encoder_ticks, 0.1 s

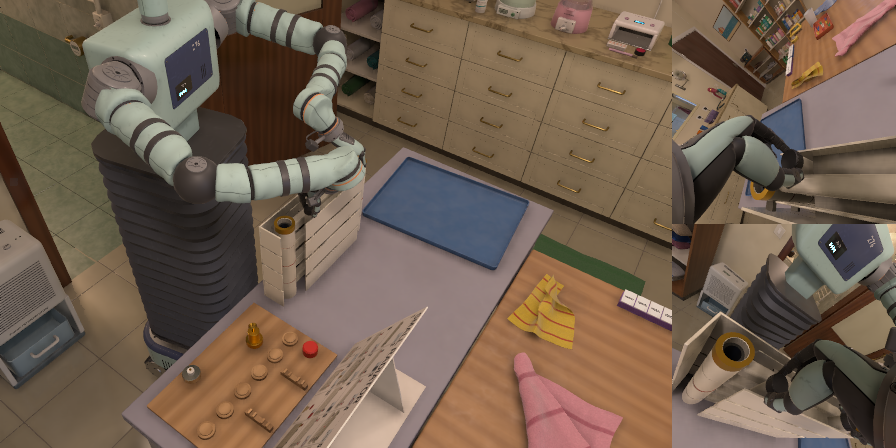R joints 71 42 -65 70 158 -122 -63, 453 -152 1098, -1 0 -100, -85 53 0, 14, tips 13 20 105, 13 57 106, 6 37 62. L joints 78 26 -74 94 84 -118 142, 496 13 1099, 0 0 -100, -93 -35 0, 14, tips 13 -21 105, 13 -58 105, 6 -36 62. Torso joints 407. Base. Camera 821 -1034 1968, -23 68 -69, 93 36 4
2855,2522,1312,2846,3850,655,1336,14,13,20,105,13,57,106,6,37,62,2940,2342,1202,3112,3006,709,3658,14,13,-21,105,13,-58,105,6,-36,62,407,0,0,2048

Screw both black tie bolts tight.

2824,2564,1341,2906,3784,776,1404,0,13,24,104,13,52,105,6,37,61,2908,2379,1226,3156,2924,813,3475,0,13,-22,105,13,-56,105,6,-36,62,407,0,0,2048
